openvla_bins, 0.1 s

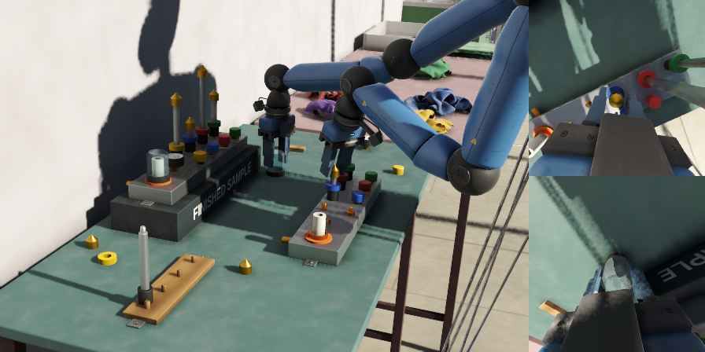R 31 -43 1871, -3 94 35, -70 23 -68, 46. L 160 -18 1612, -18 81 55, 83 -18 53, 36. Base. Camera 655, 3 -94 -35

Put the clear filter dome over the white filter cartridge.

128 126 126 128 126 127 88 129 123 126 128 128 128 96 128 128 128
